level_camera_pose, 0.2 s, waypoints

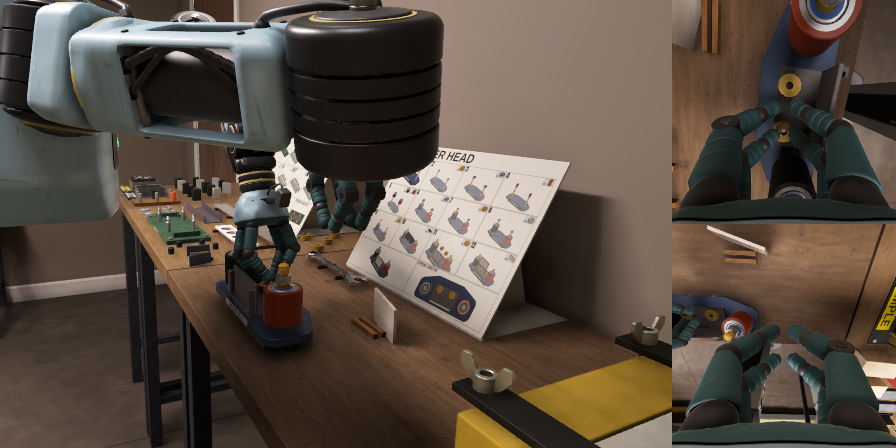R 12 128 624, 0 100 0, 51 0 -86, 6, tips 19 -11 131, 19 11 131, -19 11 131, -19 -11 131. L -101 260 806, 16 96 -24, -83 -1 -56, 7, tips 19 12 131, 19 -11 131, -19 -12 132, -19 13 132. Base. Camera 334, 1 21 98, 100 -3 0
R503532406500600500551500414006t500500500i500500500m500500500r500500500 L475565452516596476417499444007t500500500i500500500m500500500r500500500 B500500500

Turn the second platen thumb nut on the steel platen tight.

R503532406500600500551500414007i500501500m500500501 L476565453523597490461499408007m500500499r500499499
